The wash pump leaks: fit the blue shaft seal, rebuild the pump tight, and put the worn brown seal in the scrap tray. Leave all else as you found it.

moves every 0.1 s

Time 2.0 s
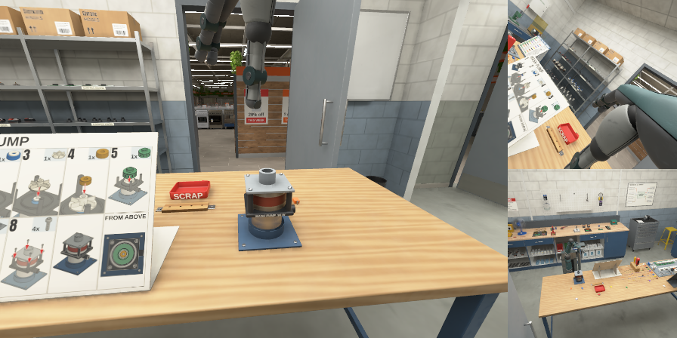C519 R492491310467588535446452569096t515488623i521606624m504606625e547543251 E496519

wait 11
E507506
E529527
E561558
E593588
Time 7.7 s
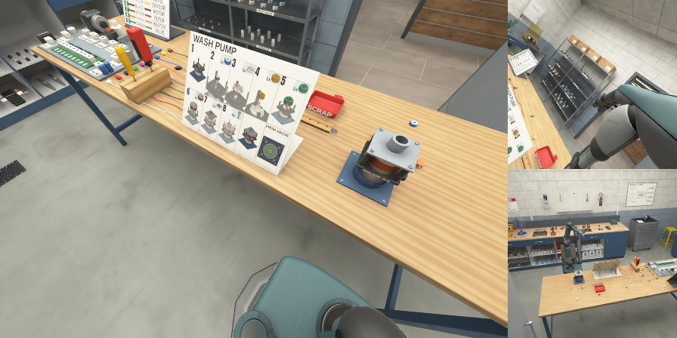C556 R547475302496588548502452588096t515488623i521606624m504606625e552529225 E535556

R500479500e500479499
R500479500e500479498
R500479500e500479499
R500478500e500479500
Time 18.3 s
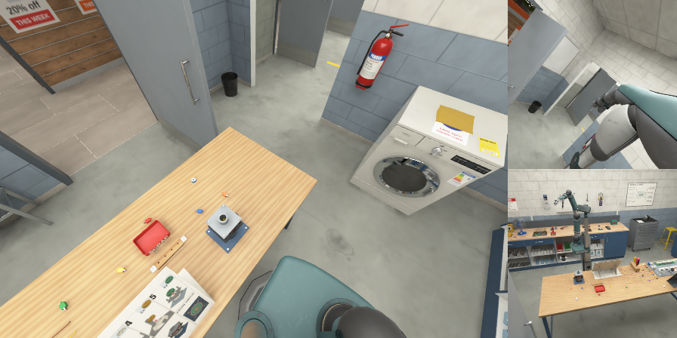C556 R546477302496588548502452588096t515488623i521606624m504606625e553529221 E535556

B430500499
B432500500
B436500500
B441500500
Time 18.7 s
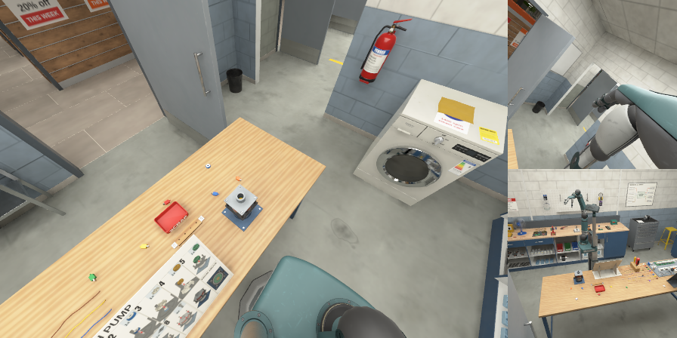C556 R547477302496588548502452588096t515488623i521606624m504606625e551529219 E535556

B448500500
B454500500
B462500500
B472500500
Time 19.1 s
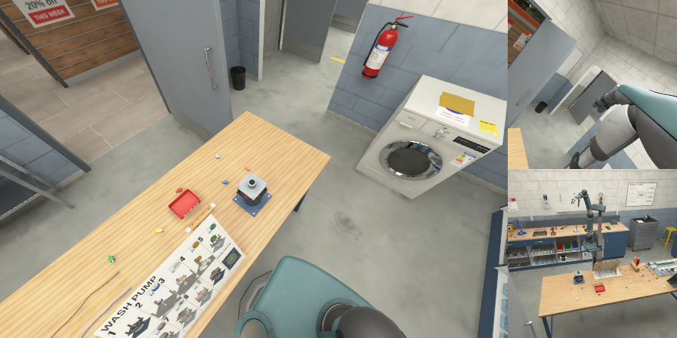C556 R547477302496588548502452588096t515488623i521606624m504606625e553529222 E535556

B481500500
B490500500
B497500503
B501500511
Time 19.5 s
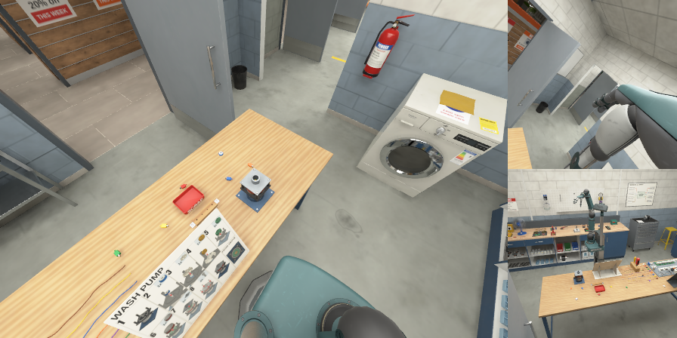C556 R547477302496588548502452588096t515488623i521606624m504606625e553529222 E535556

B501500523
B500500534
B500500544
R499500499 B500500553
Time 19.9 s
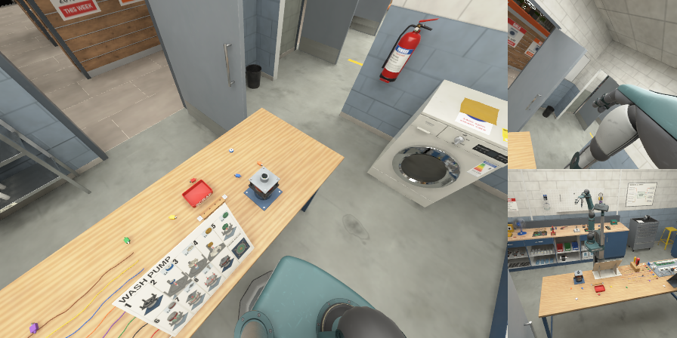C556 R546477302496588548502452588096t515488623i521606624m504606625e553529222 E535556

R500500500 B500500562
B500500569
B500500574
R499500500 B500500578
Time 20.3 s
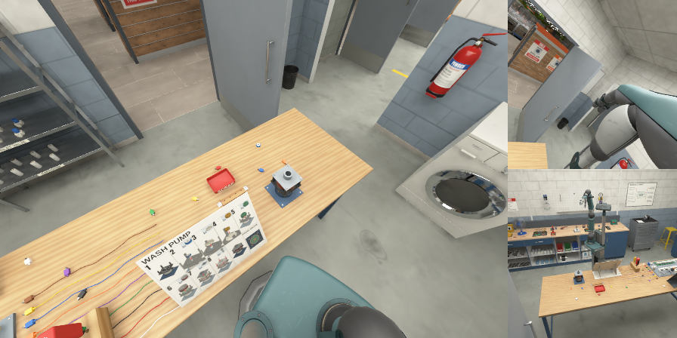C556 R546477302496588548502452588096t515488623i521606624m504606625e553529221 E535556

B500500581
R500500500500500500500 B500500582
B500500582
B500500579
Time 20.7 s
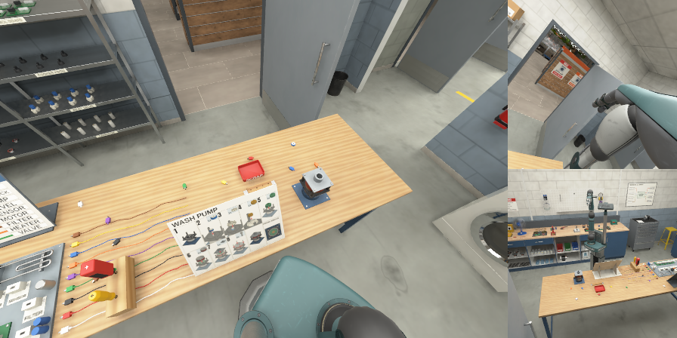C556 R546477302496588548502452588096t515488623i521606624m504606625e552529222 E535556

B500500576
B500500571
B500500565
B500500557
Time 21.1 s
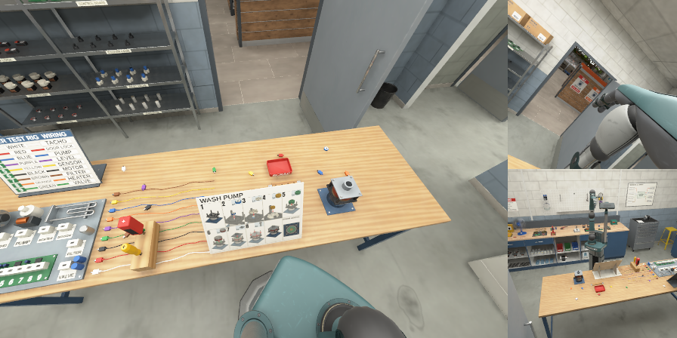C556 R546477302496588548502452588096t515488623i521606624m504606625e553529221 E535556

B500500550
B500500540
R501500500 B500500529
B500500518
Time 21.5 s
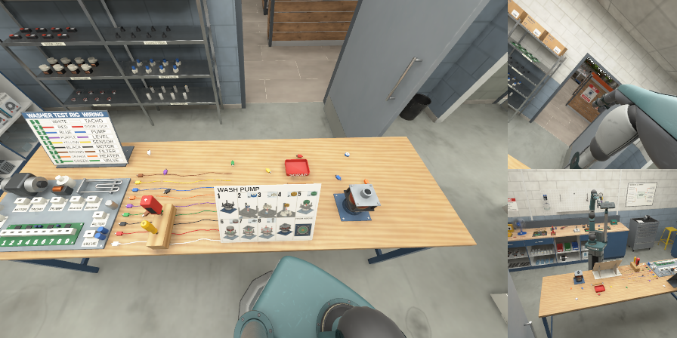C556 R546477302496588548502452588096t515488623i521606624m504606625e553529221 E535556

B500500508
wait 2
B500500500
hold
Ri501500500m501500500
Ri502500500m502500500
hold
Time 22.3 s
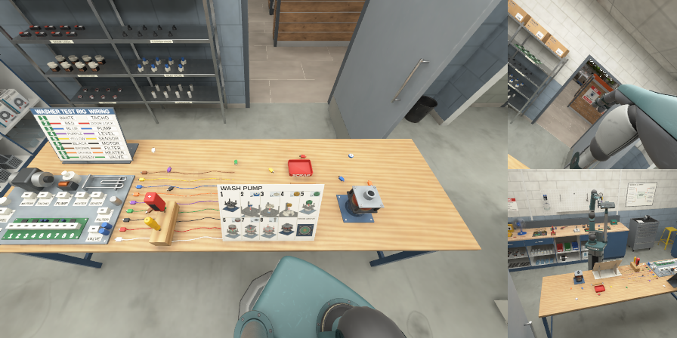C556 R546477302496588548502452588096t515488623i523605624m505606625e553529221 E535556

hold
Ri501500500
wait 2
R495504510499498499500t500505501i500493501m500494500
R490509521499495498500t500511501i500485501m500488500
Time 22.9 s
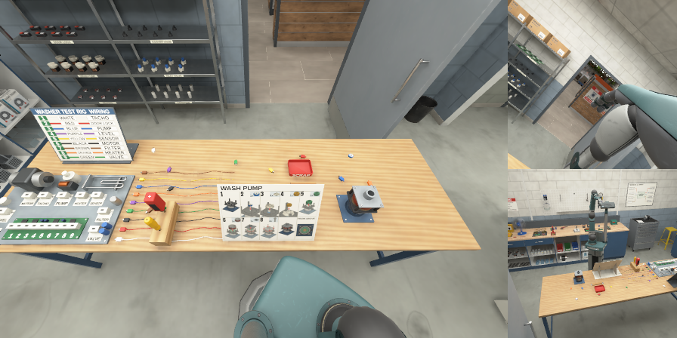C556 R546477303496588547500453588096t515489623i524604625m506605625e553529222 E535556

R484514534498493498500t500513501i500486501m500488500
R479517541497492497500t500513500i500490500m500488500
R475520545497492497500t500505500i500496500m500495500
R472522545497492498500t500505500m500495500
